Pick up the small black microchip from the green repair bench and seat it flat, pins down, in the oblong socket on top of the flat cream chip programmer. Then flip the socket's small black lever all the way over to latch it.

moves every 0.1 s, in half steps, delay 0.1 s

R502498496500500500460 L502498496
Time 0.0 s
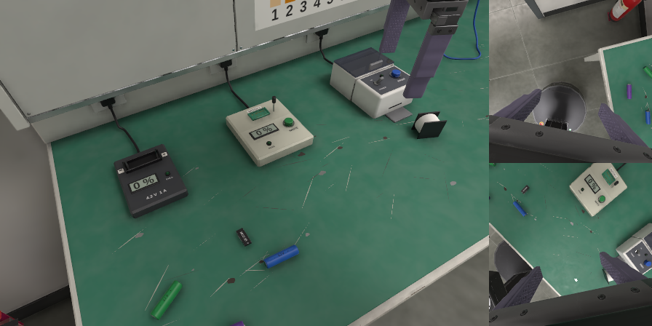C549 R558575360500600500499500600110e586500281 L491578219500600500499500600110e563504174

R496502496502506501460
R485508495502514501460
R470514492504522502500
R458520490505530503460
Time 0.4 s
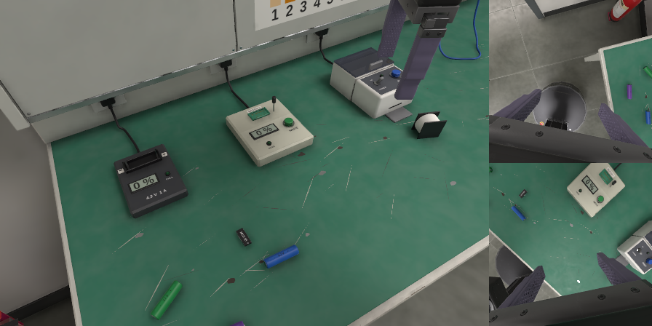C549 R555576360500600501506499600096e586499281 L491577219500600500499501600110e563504174

R451522491505534503464
R447524494505536503500
R446524495506536505500 L503500499
R445524497506536505500
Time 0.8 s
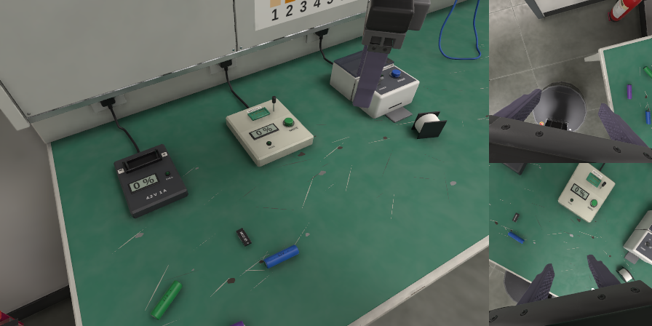C549 R544582359499600505532495595060e585500282 L491578219500600500499500600110e563504174

R445526497505536503500
R446524495505538503500
R447524494506538505500
R449524495506536505500
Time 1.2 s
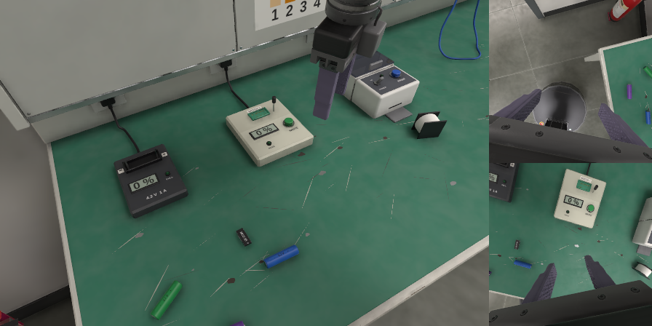C549 R531588358499600510557493582055e584501287 L491578219500600499499501600110e563504175

R452524494505536503500
R453526492505536503500
R455526487507536504500
R459524484507538504500
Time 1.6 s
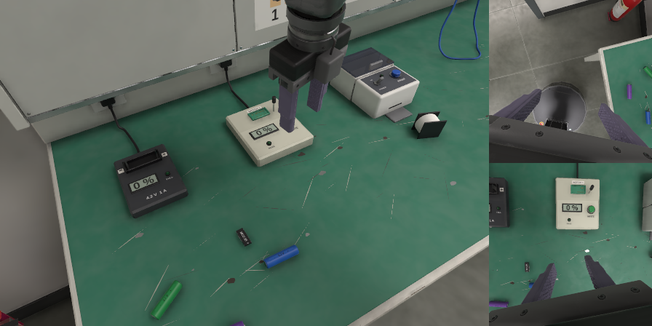C549 R520594357500599514577491563055e584504295 L491578219500600500499500600110e563504175

R462526483506538505500
R464528482506536505500
R466528478505536503500e492524543
R470526476505538503500e490526542
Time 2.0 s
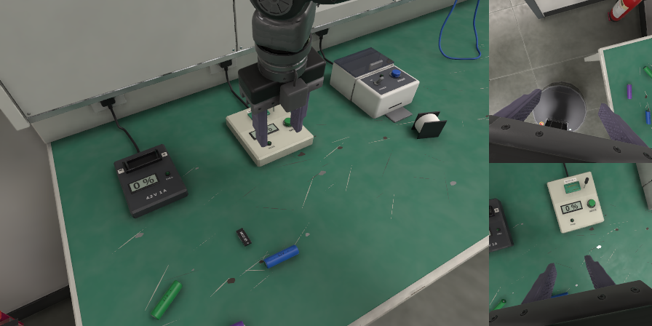C549 R511600353502598518592491538055e582508303 L491578219500600500499500600110e563504174

R475526474504538504500
R477528470505536503500
R478528469507536504500
R479530465507536504500
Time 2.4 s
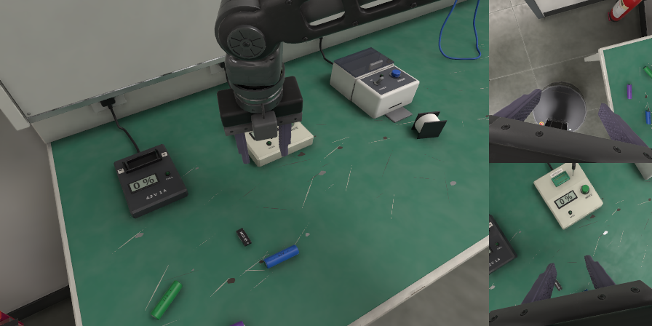C549 R505607348506598521599491511055e579513311 L491578219500600500499500600110e563504174

R485530463505538503500
R485530463504538504500
R487532464506536505500
R488532462507536504500
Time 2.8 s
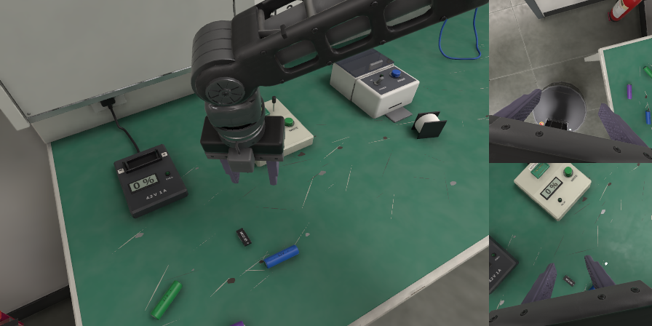C549 R501614340510597523598494482055e573517314 L491578219500600500499500600110e563504174

R488534461505536503500e471526517
R489536463504536504500
R490540466504536504500
R490544466505536503500e458520499
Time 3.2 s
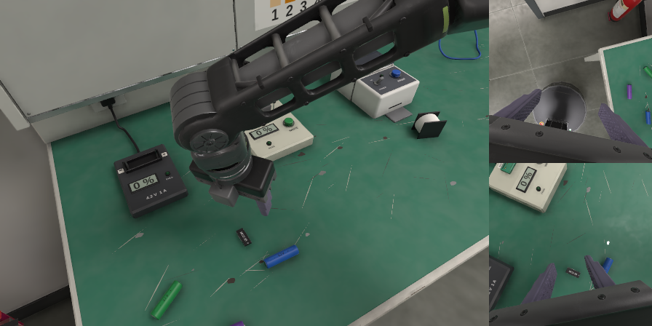C549 R498622332514596524590498456055e567522317 L491578219500600500499500600110e563504174

R492540471504528502500
R496532482504518502500
R502520492
R502506496
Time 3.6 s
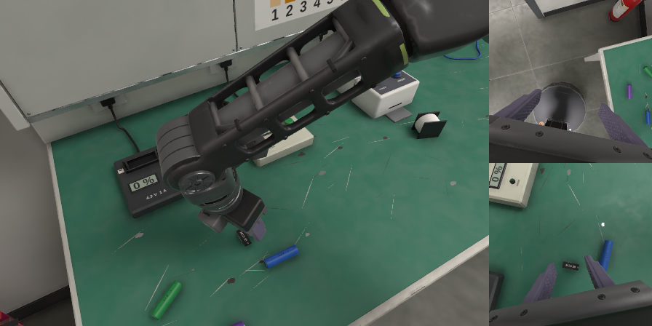C549 R497630328518596524580500440055e560526317 L491578219500600500499500600110e563504174

R501500498499500502500
R501498498
hold
hold
hold
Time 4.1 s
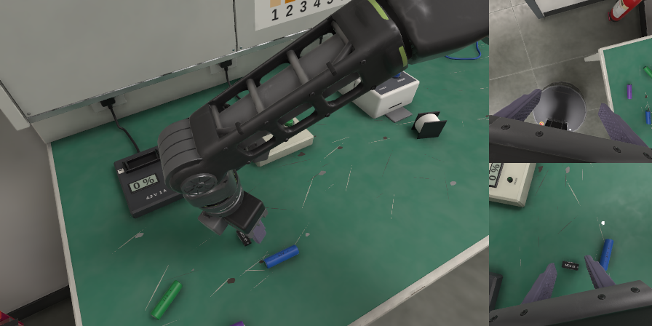C549 R497632328517596523580500440055e559526317 L491578219500600500499500600110e563504174

R504496497
hold
R503496499
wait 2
R502508501
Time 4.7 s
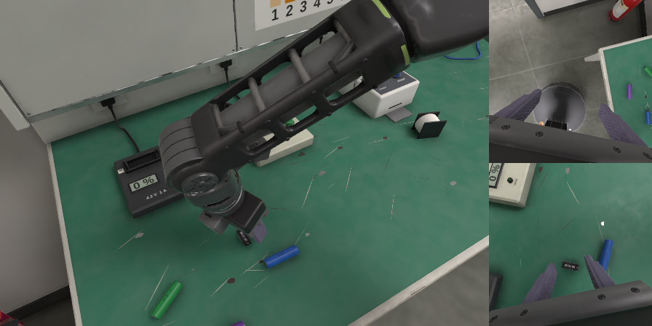C549 R497631328517596523580500440055e560526317 L491578219500600500499500600110e563504174

R500518504
R500528504500502500500
R501532503
R501526503
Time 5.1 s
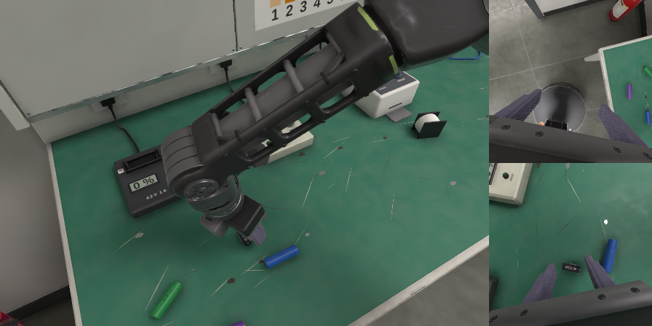C549 R497636329518596523579500439055e558528318 L491578219500600500499500600110e563504174

R500516500502500501479
R503506499
hold
hold
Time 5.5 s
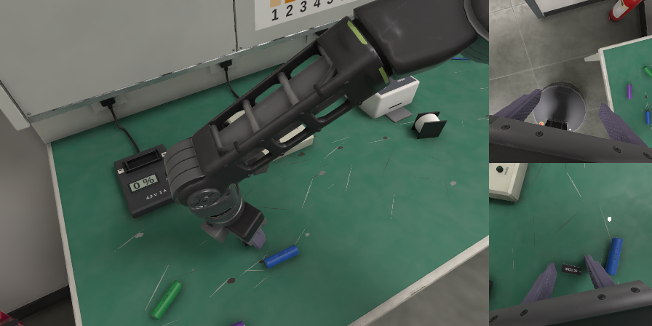C549 R497640329518596524579500439055e557530319 L491578219500600500499500600110e563504174

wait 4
R503498499500500500495
hold
hold
R502484501500498500500
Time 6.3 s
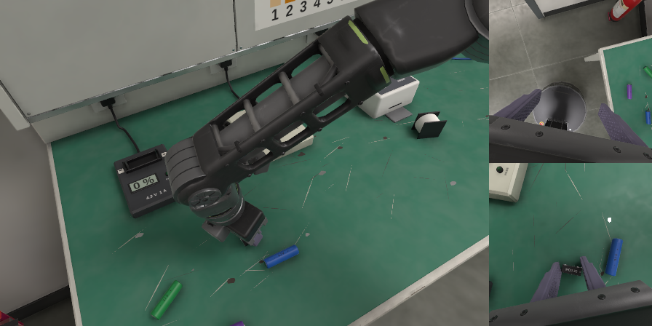C549 R497640329518596523579500439038e557530319 L491578219500600500499500600110e563504174

R502468505500494500500
R504452520500486500500
R505442538500476500500e533476496
R505444552500468500500
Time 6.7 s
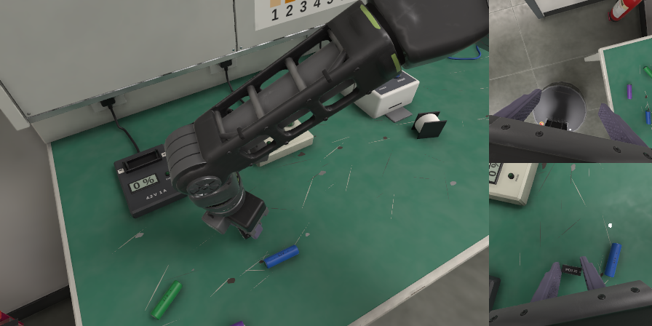C549 R497634331516596524583500444038e560527318 L491578219500600500499500600110e563504174

R505456556500464500500
R504464558500462500500
R505468561502462501500
R508472564502462501500
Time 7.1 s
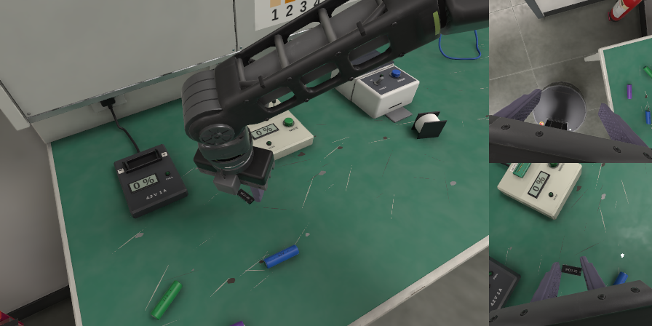C549 R498624344509596527595500467038e567522317 L491578219500600500499500600110e563504174

R507474566500462500500
R504478567500462500500e524500510
R505480565502462501500e522504513
R507484566502462501500
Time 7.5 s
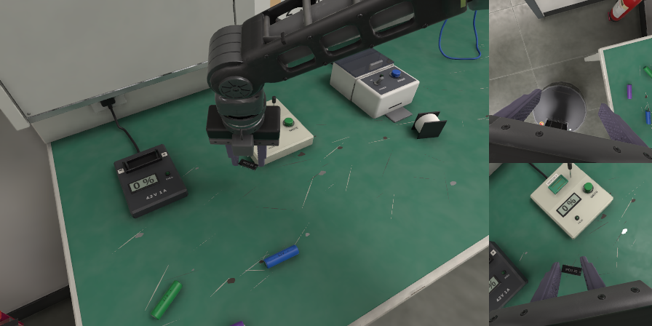C549 R499619359501596529600500496038e573520317 L491578219500600500499500600110e563504174

R507486566502462501500
R507488566500462500500
R507490566500462500500
R507492566502462501500
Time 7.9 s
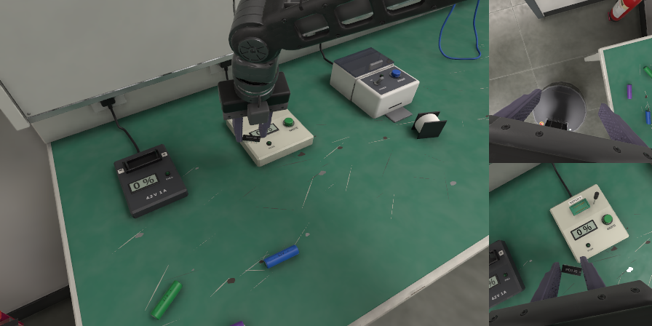C549 R500616374492596528597500525038e577522320 L491578219500600500499500600110e563504174

R507494566502462501500
R507498566502462501500e513542536
R507502566503462499500
R509506567501462498500
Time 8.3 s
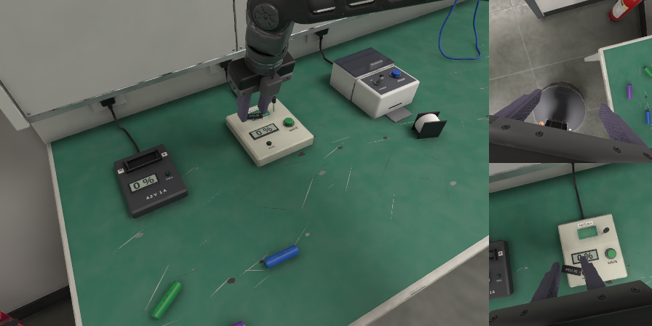C549 R501615389484596525586501552038e580529327 L491578219500600500499500600110e563504174

R508510564500462500500
R508522564502468501500
R506530559502474501500
R504532536502484501500
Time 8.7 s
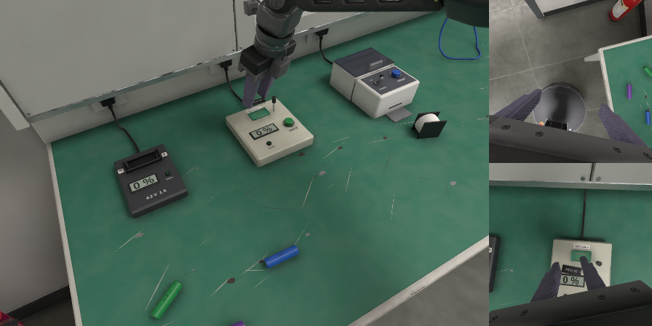C549 R502618404478596520569500573038e580541334 L491578219500600500499500600110e563504174

R504528515
R503514504
hold
hold
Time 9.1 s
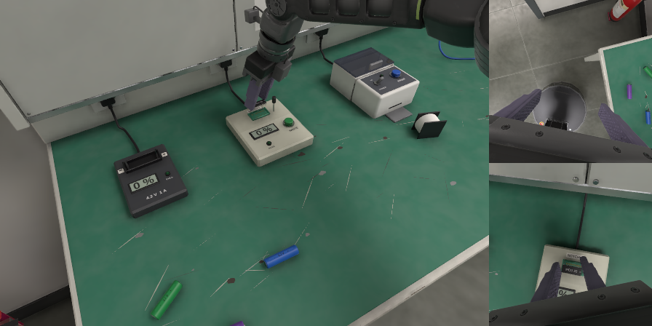C549 R503625409477595519563500577038e578548337 L491578219500600500499500600110e563504174

R503504499
R504512500500498500500
R504520500
R503524499500500500500
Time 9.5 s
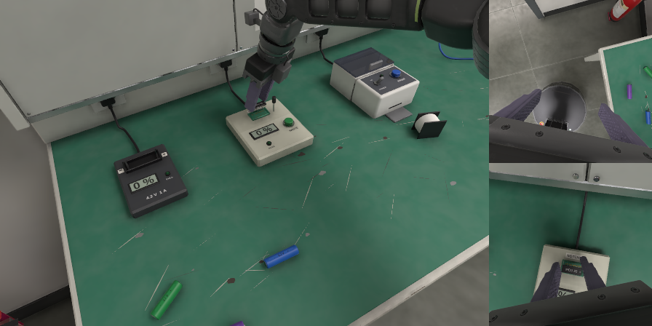C549 R503626410477595519563500578038e578548337 L491578219500600500499500600110e563504174

R501518498
R501510498
R502504496
R502504496
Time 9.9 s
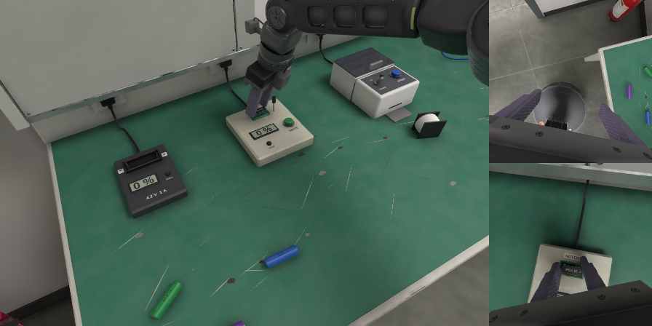C549 R503631410477596518563500578038e578550338 L491578219500600500499500600110e563504174

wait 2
R503498499500500500510
R503498499500500500509
R501498498
hold
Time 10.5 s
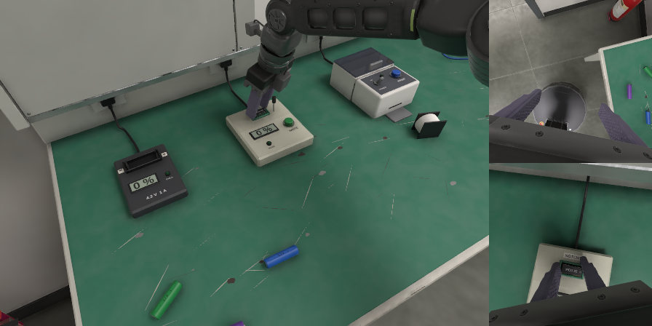C549 R503632410477596518563500578038e578551338 L491578219500600500499500600110e563504174

hold
hold
R503496499
R503486499
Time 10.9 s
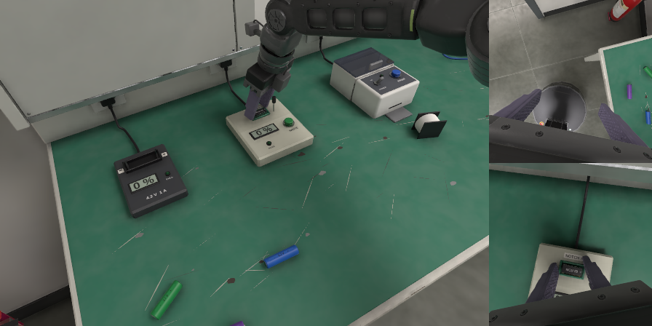C549 R503632410477596518563500578047e578551338 L491578219500600500499500600110e563504174

R504472497502502501500
R504454496504506504500e522472491
R509442496509512509460e534454486
R521444495515518514460e547432474
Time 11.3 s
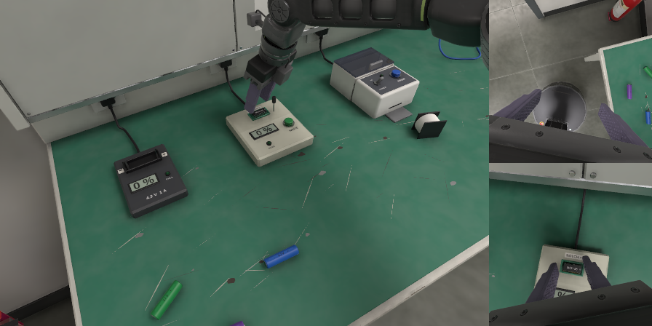C549 R504625410475594522565500576047e580547337 L491578219500600499499501600110e563504174

R529456492518524518460e550422463
R540476491520526519500e542426456
R545494491520524519460
R537510494515518514465
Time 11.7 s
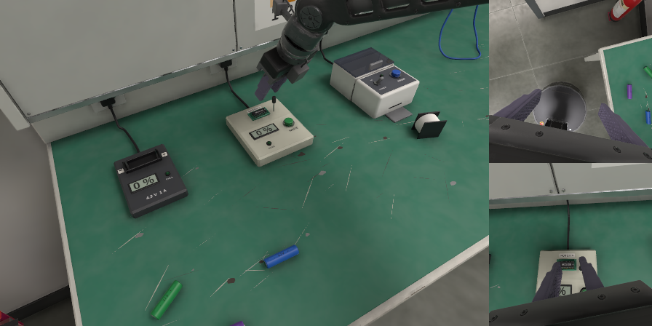C549 R511617408469586540578499563030e590531329 L491578219500600499499501600110e563504174

R523514498509512509500
R512510499504506504500
hold
hold
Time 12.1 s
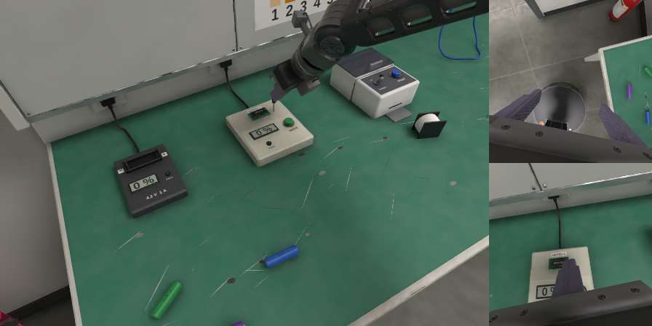C549 R515620408468582548583500556000e590524324 L491578219500600499499501600110e563504174

hold
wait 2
R498504504
R496508509
R493508514
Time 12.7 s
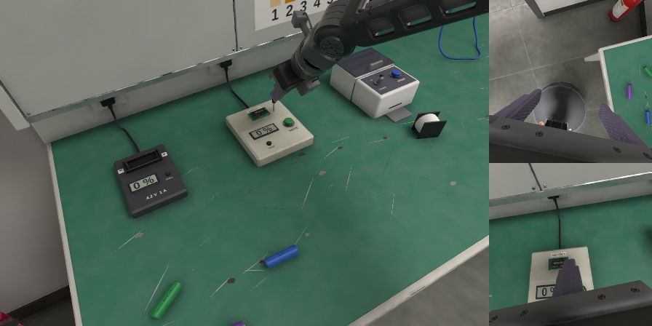C549 R515620409468582548583500556000e590524324 L491578219500600500499500600110e563504174

R490504520
R491506522
R492510521
R493514519
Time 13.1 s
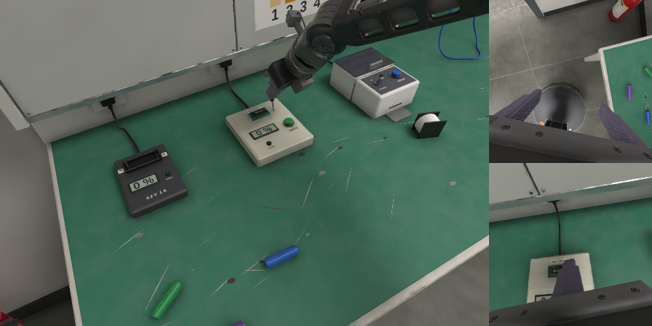C549 R512622413468582548583500556000e589529328 L491578219500600500499500600110e563504174

R491514518
R493516514
R496518509
R497514505
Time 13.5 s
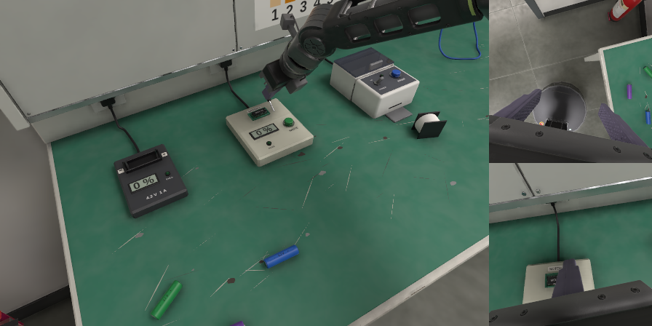C549 R510625417468582547583500556000e587534331 L491578219500600500499500600110e563504174

R499510502
R500502500
hold
hold
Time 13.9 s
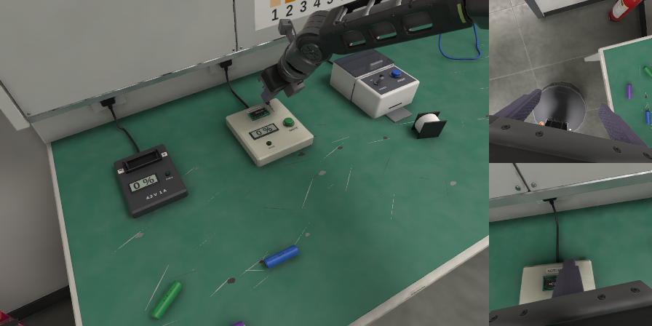C549 R509628418468582547583500556000e586536332 L491578219500600500499500600110e563504174

R503486499
R503472495500500500540
R509450482500500500540
R513436469500500500540e519456471
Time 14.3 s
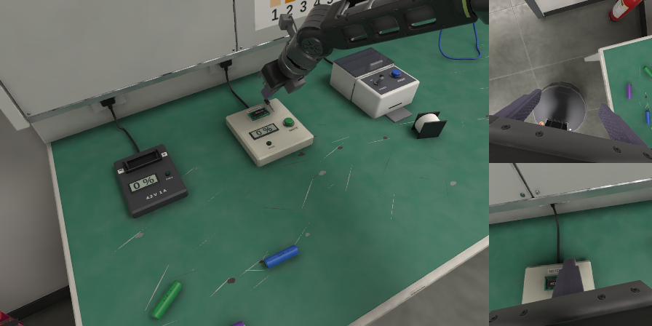C549 R509625417468582547583500556000e587535332 L491578219500600499499501600110e563504174

R519434458500500500540e522448462
R521444454500500500540e517448457
R517460462500500500540
R511476474500500500540
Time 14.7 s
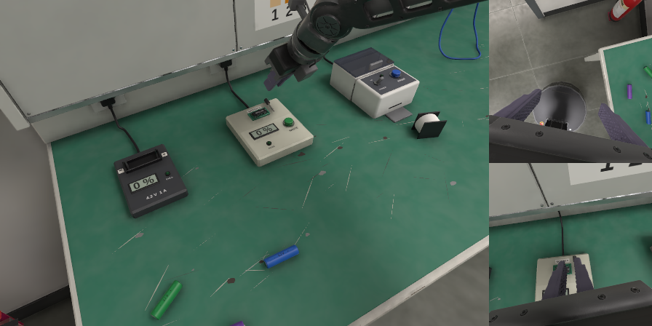C549 R513612409468582548583500556021e591523323 L491578219500600499499501600110e563504174

R504488487499500502540
R503494495
hold
hold
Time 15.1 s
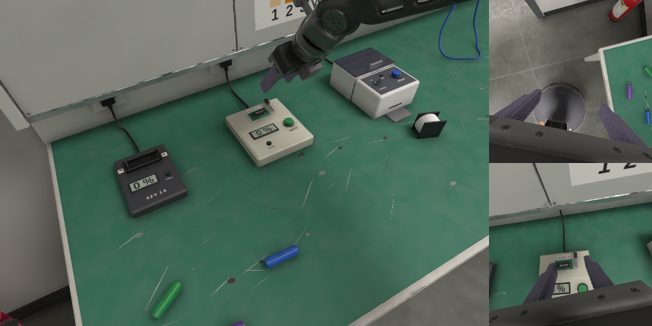C549 R514610407467582548583500556057e591519319 L491578219500600499499501600110e563504174

hold
hold
hold
hold
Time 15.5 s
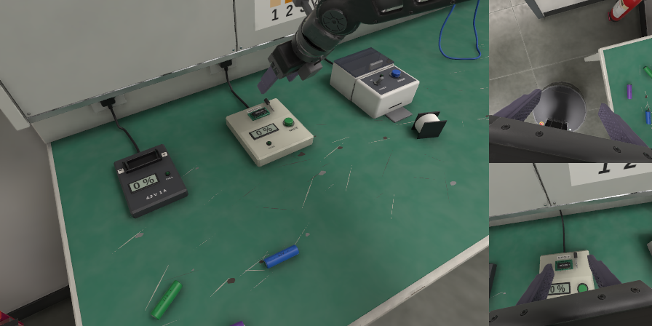C549 R514610407467582548583500556065e591519319 L491578219500600500499500600110e563504174

hold
hold
hold
hold
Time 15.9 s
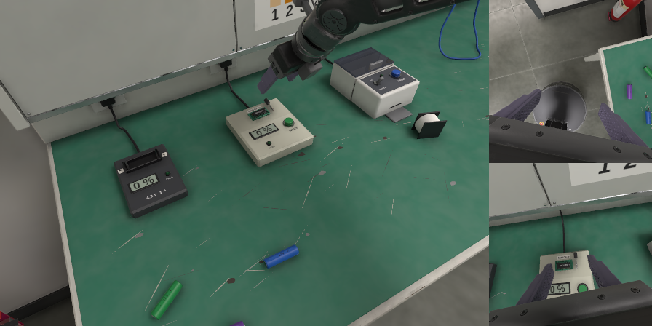C549 R514610407467582548583500556065e591519319 L491578219500600500499500600110e563504174

done
